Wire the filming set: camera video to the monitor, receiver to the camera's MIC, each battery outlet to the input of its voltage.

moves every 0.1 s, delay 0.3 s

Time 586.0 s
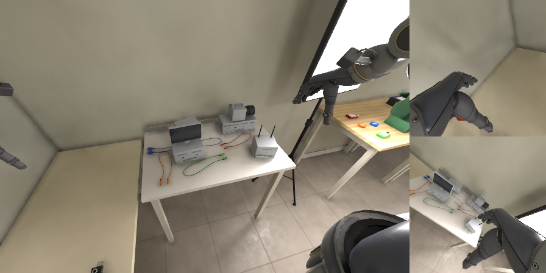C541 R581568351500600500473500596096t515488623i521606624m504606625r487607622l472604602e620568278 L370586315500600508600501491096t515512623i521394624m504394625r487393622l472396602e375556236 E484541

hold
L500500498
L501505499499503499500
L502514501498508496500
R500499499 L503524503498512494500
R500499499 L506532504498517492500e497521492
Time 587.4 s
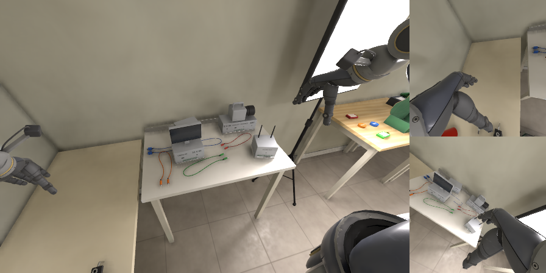C541 R581568351500600500473500596096t515488623i521606624m504606625r487607622l472604602e620568278 L381617320527596499574478437096t515512623i521394624m504394625r487393622l472396602e374579227 E484541

L532517513525520497500e522543484
L529510514526515499500
L524503514526510502500
L519498513525506503500
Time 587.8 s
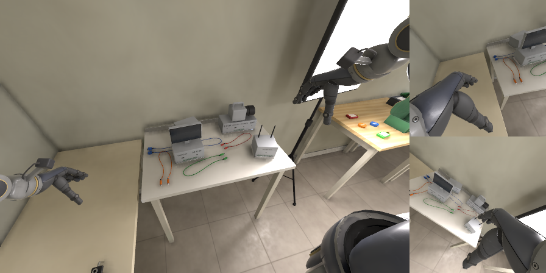C541 R581568351500600500473500596096t515488623i521606624m504606625r487607622l472604602e620568278 L396632326539592510539494408096t515512623i521394624m504394625r487393622l472396602e380599219 E484541

L515495511522503503500e525527493
L510494509519500504500e522521494
L506493507516498504500e519517496
L503493505512498503500
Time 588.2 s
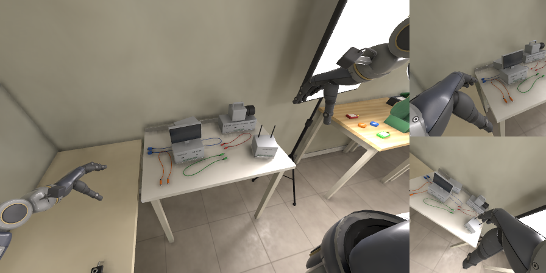C541 R581568351500600500473500596096t515488623i521606624m504606625r487607622l472604602e620568278 L406634333542584534523527406096t515512623i521394624m504394625r487393622l472396602e392616214 E484541

L501495502508498502500
L501498501505499501500
hold
hold
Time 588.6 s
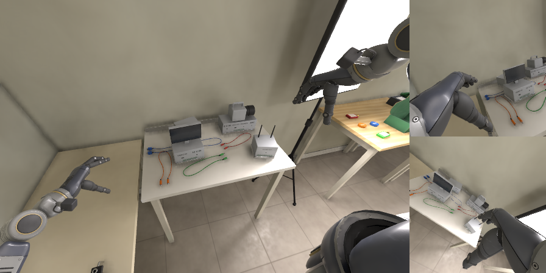C541 R581568351500600500473500596096t515488623i521606624m504606625r487607622l472604602e620568278 L410631338537574556521552417096t515512623i521394624m504394625r487393622l472396602e400624212 E484541

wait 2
L500499498
L499499497
L499499497
hold
